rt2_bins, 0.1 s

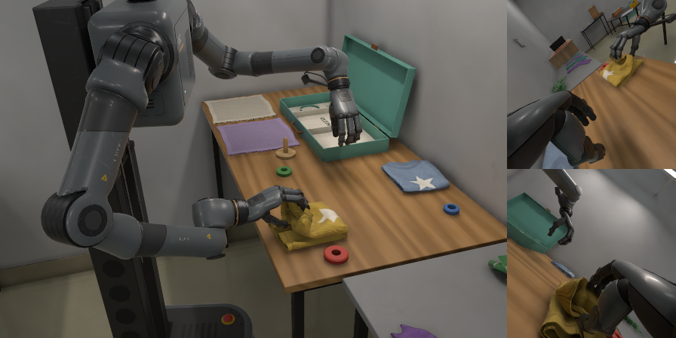R 360 -99 55, 67 23 -71, 66 24 71, 47, tips 17 15 124, 26 78 125, 6 79 125, -15 78 121. L 522 182 126, 0 0 -100, -23 97 0, 44, tips 17 -17 123, 26 -77 125, 6 -77 125, -15 -77 121. Base. Camera 298 -1072 725, -2 88 -48, 100 0 -5

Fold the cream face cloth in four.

0 127 128 129 128 128 128 130 128 128 128 128 128 128 128 128 128 128 128 128 128 128 128 128 128 128 138 128 128 128 128 128 128 128 128 128 128 128 128 128 128 128
